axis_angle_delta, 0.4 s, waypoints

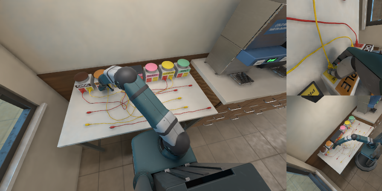R 649 368 35, 59 -30 -75, -3 92 -40, 1, tips 18 36 124, 17 59 126, 7 45 63. Base. Head -12 55. Camera 9 159 733, 56 -12 -82, -21 -98 0

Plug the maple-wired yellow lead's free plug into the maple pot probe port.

position: -0.1 -0.1 -0.1; rotation: 0.13 -0.75 -0.65 0.3; gripper: 0.8; thumb: 0.0 -0.6 0.0; index: -0.1 0.5 -0.1; middle: 0.0 0.0 0.0
base: 0.0 0.0 0.0
head: 0.1 -0.1
